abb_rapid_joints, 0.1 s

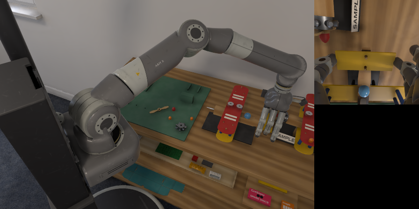R joints -9 69 -50 62 25 82 89, 741 -184 881, -2 -2 -100, -86 -51 3, 115, tips 0 -72 176, 30 94 176, 0 66 178, -30 94 176. Torso joints 772. Base. Camera -50 -518 1636, 40 63 -67, 84 -55 -2
MoveAbsJ [-8.7,68.6,-49.9,62.0,24.6,82.1,88.7], vmax, fine, tool0;
g_MoveTo 114.6;
Set_thumb [0.0,-72.1,176.0];
Set_index [30.3,94.1,175.9];
Set_middle [0.0,65.8,178.0];
Set_ring [-30.3,94.2,176.2];
Set_torso [772.2];
Set_base [0.0,0.0,0.0];

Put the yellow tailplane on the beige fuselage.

MoveAbsJ [-8.7,68.8,-49.8,62.0,24.8,81.9,88.8], vmax, fine, tool0;
g_MoveTo 99.6;
Set_thumb [0.0,-61.0,177.4];
Set_middle [0.0,50.3,178.6];
Set_ring [-30.3,94.3,176.8];
